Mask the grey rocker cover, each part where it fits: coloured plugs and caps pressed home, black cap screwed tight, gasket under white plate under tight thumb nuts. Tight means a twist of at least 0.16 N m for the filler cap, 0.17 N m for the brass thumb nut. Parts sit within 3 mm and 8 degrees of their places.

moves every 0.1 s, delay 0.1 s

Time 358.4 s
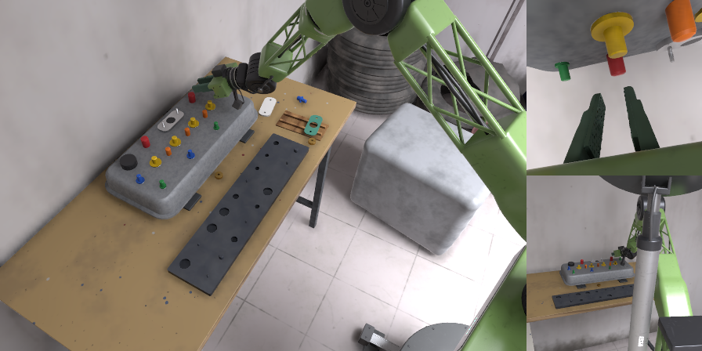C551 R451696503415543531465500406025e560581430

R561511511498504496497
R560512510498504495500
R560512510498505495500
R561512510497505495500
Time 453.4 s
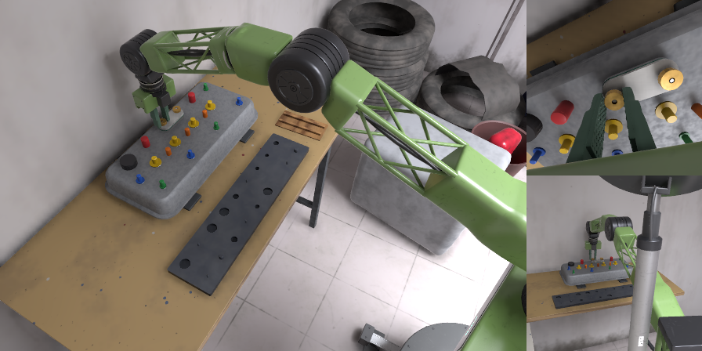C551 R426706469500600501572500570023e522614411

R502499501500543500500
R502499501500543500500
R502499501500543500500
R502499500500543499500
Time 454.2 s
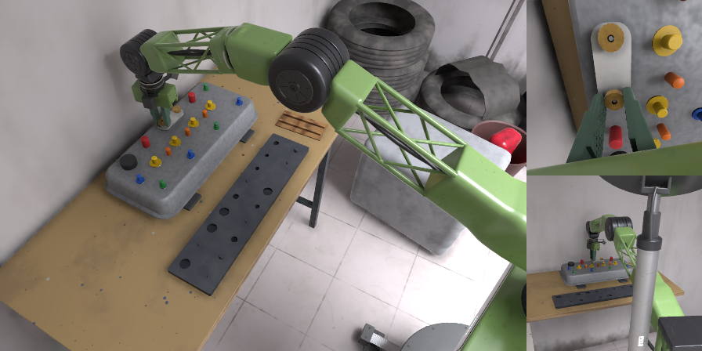C551 R426706469500600500590500456023e522614411

R502499500500543500500
R502499500500543500500
R502499500500543499500
R501499500500543499500
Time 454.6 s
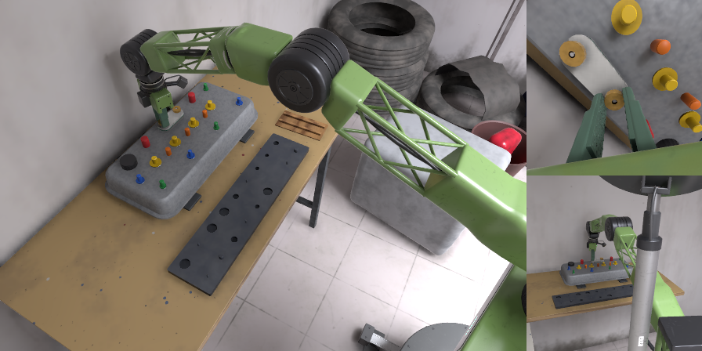C551 R426706469500600500548500412023e522614411

R501499500500542500500
R501499500500541500500
R501499500500535500500
R501499500500527500500
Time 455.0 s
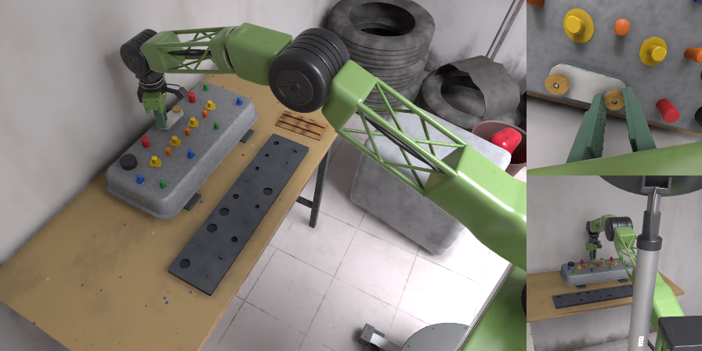C551 R426706468500600500491500400023e522614411

R501499500500515500500
R501499500500506499500
hold
R501499501500501500500
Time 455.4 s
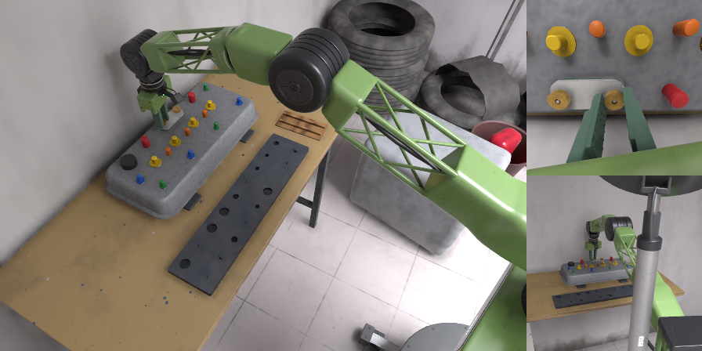C551 R426706468501600500473500404023e522614411

hold
hold
R500500500500500500500
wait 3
R501499501500491500510
R501499501500481500500
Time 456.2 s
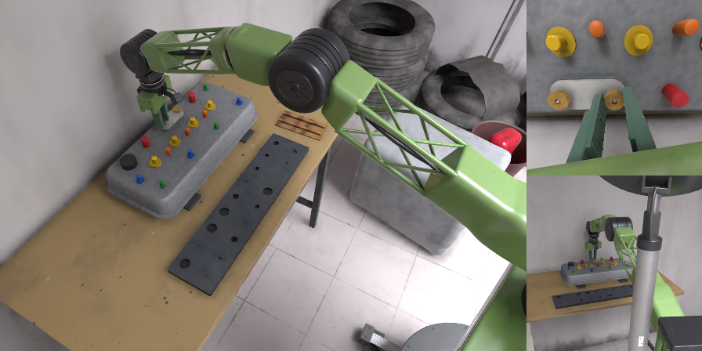C551 R426706468501600499474500403023e522614411

R501499501500471500500
R500500500500463500500
R500500500500459500500
R500500500500459500500
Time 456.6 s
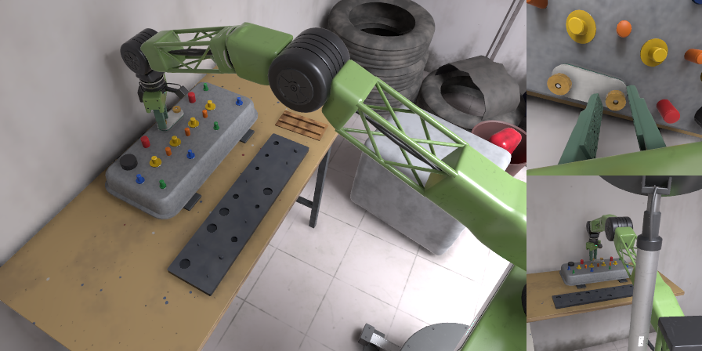C551 R427706469501600500521500402033e522614411

R500500500500459500500
R500500500500458500500
R500500501500458500500
R499500501500459500500
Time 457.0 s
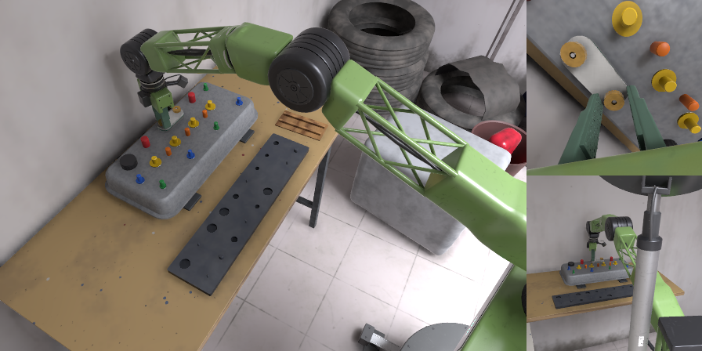C551 R427706469501600500573500432033e522614411

R499500500500459500500
R500500500500459500500
R500500500500459500500
R500500500500459500500
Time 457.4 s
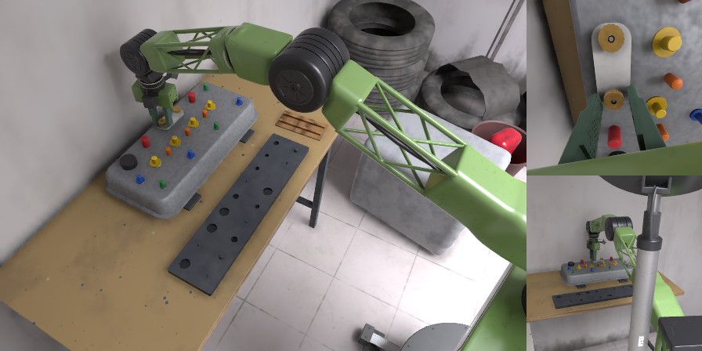C551 R427706469500600501599500486033e522614411

R499500500500458500500
R499500500500458500500
R500500500500459500500
R500500500500459500500
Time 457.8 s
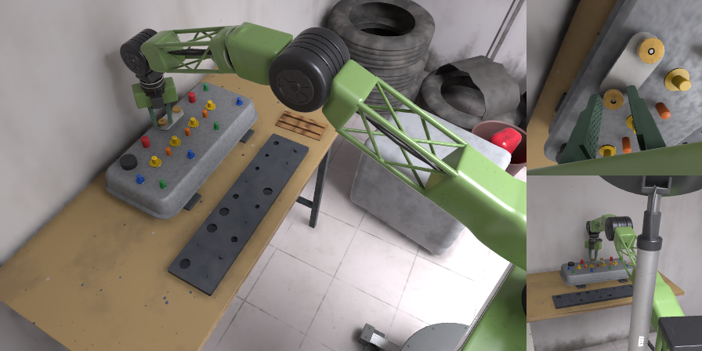C551 R426706469500600501589500546033e523614411

R500500500500459500500
R499501499500459500500
R500500499500459500500
R500499500500458500500
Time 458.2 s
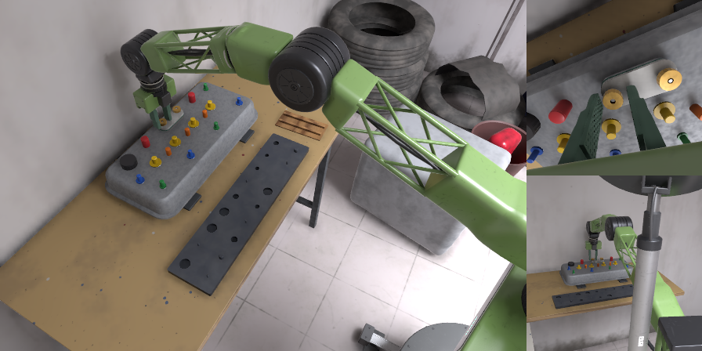C551 R426706469499600500546500589033e523613411

R500500500500458500500
R500500499500459500500
R500500499500459500500
R500500500500459500500
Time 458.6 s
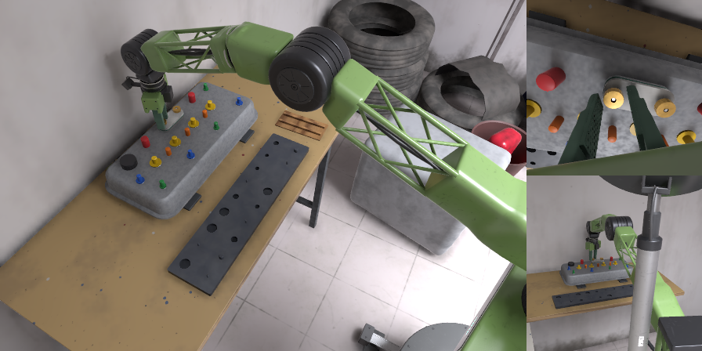C551 R426706468499600500487500599033e523613411

R500500500500459500500
R500500500500459500500
R500500499500458500500
R500500500500458500500
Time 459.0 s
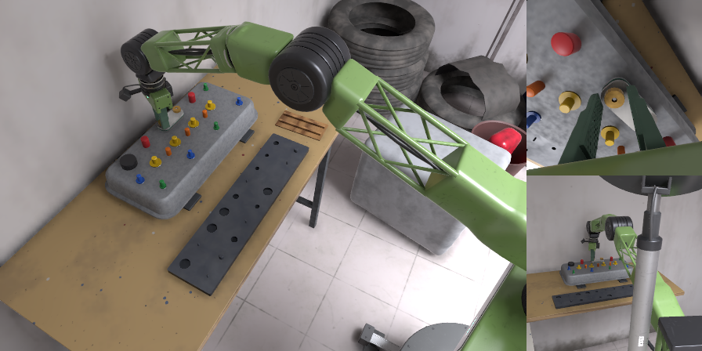C551 R426706468499600500432500573033e523614411

R501500500500459500500
R501500500500459500500
R500500500500459500500
R500500500500460500480
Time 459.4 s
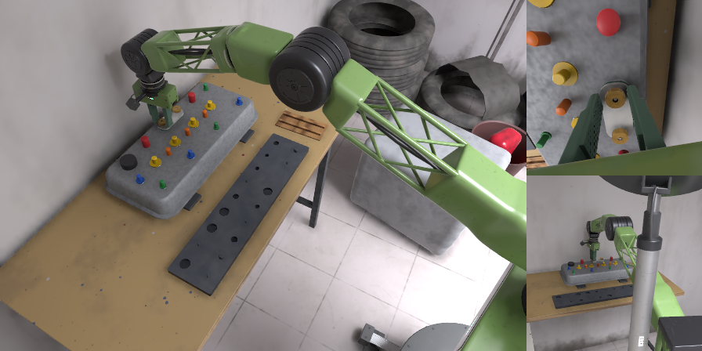C551 R426706468500600499402500521033e523614411

R501501500500466500500
R501500500500475500500
R502499500500486500500
R501499499500497500500
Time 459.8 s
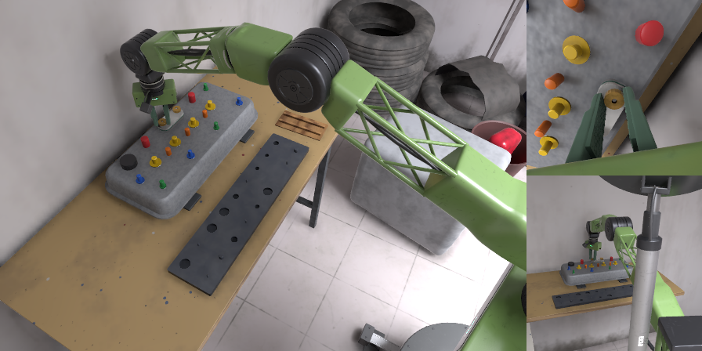C551 R426706468500600499403500476024e522614411

R501499499500509500500
R501499500500520500500
R501499500500530500500
R501499500500538500500
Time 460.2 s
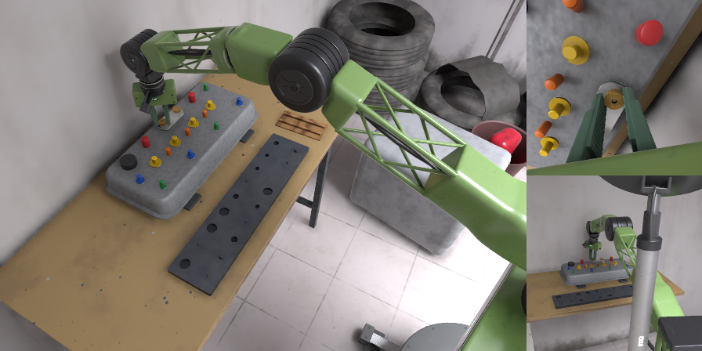C551 R426706468500600499400500493023e522614411

R501499500500542500500
R501499500500543500500
R501499500500543500500
R501499500500543500500
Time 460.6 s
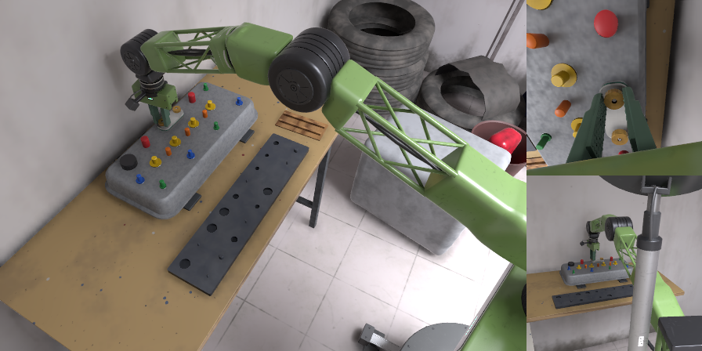C551 R426706468499600499414500551023e523614411

R501499500500543500500
R500499500500542500500
R500499501500542500500
R500499501500543500500
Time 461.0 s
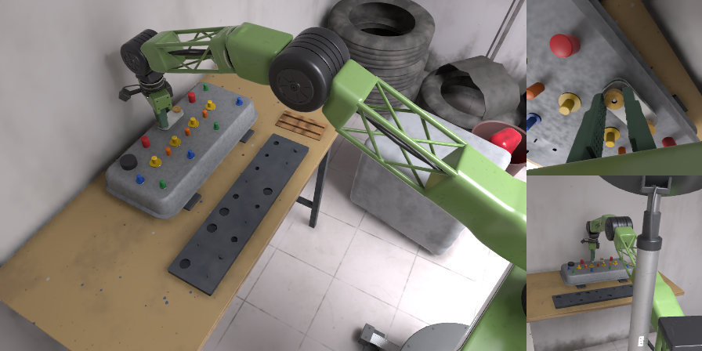C551 R426706468499600500458500591023e523614411

R501499501500543500500
R500499501500542500500
R500499501500541500500
R500499501500541500500
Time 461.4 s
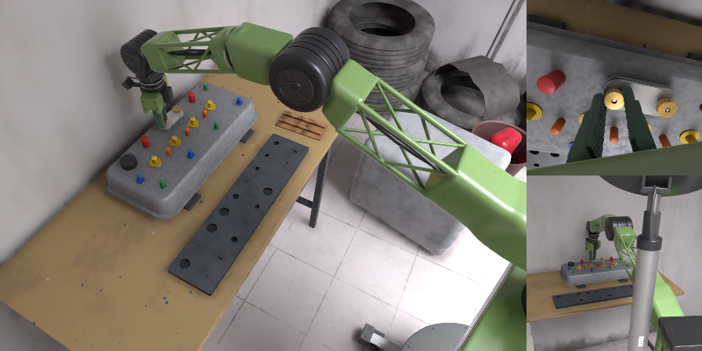C551 R426706468499600500519500598023e522614411

R501499501500542500500
R501499501500542500500
R501499501500542500500
R501499501500541500500
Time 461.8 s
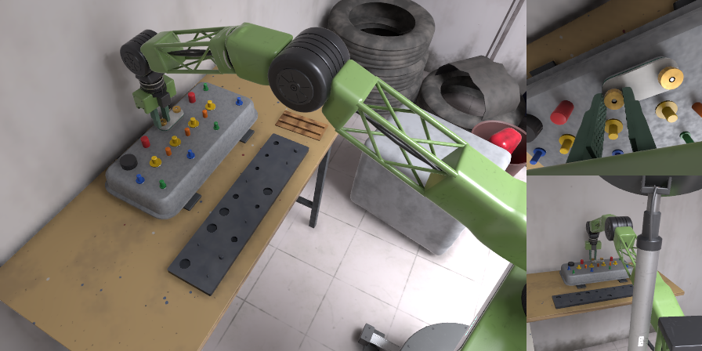C551 R426706468500600501572500569023e522614411

R501499502500541500500
R501499502500542500500
R501498502500542500500
R501498501500542500500
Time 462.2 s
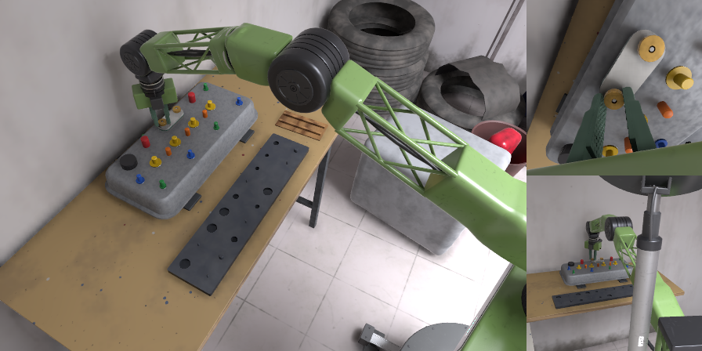C551 R426706469500600501599500515023e522614411

R502498501500541500500
R502498501500541500500
R502498501500542499500
R502498501500542499500
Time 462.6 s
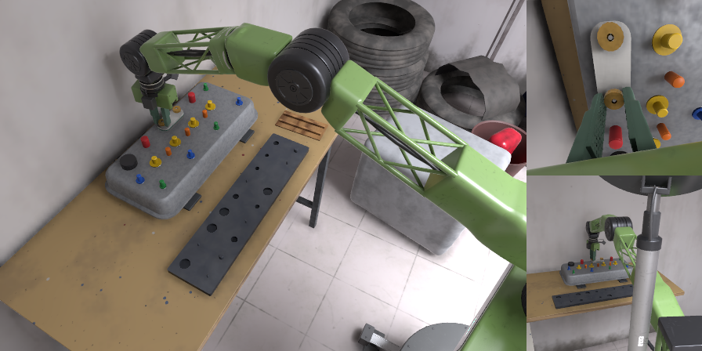C551 R426706468500600500589500455023e522614411

R502498501500542500500
R502498501500542500500
R502498501500541499500
R502498501500541499500
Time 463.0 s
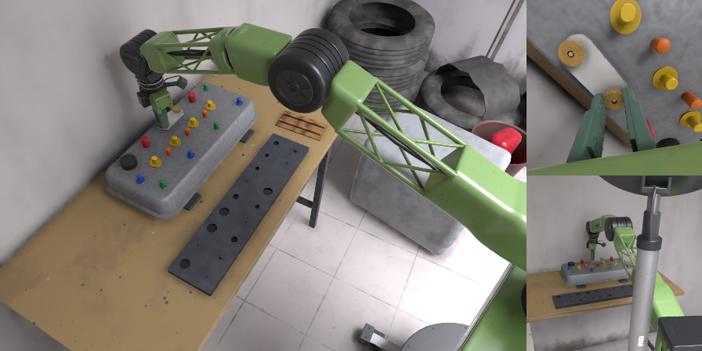C551 R426706468500600500547500412023e522614411

R502498501500542500500
R502498500500541500500
R502498500500534500500
R502498500500525499500
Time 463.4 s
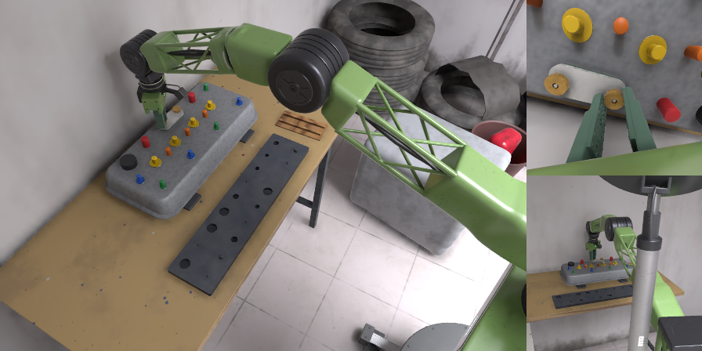C551 R426706468500600500490500401023e522614411

R503498501500514499500
hold
hold
R500499500500500500500
